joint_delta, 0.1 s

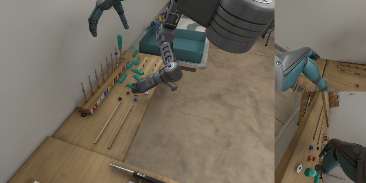R joints 10 16 -68 101 -44 -95 30, 383 -87 47, 23 -73 -64, 95 30 0, 17, tips 15 25 124, 15 69 126, 7 44 74, -10 40 66. L joints 91 23 -78 108 58 -96 79, 514 -7 422, 0 0 -100, -100 0 0, 96, tips 15 12 123, 21 -106 124, 4 -106 125, -13 -107 122. Torso joints 617. Base. Camera 669 602 667, -30 -70 -65, -92 39 0

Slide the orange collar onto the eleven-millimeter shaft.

R499499500495500503504499t500500500i500500500m500500499r500500499 B500500500
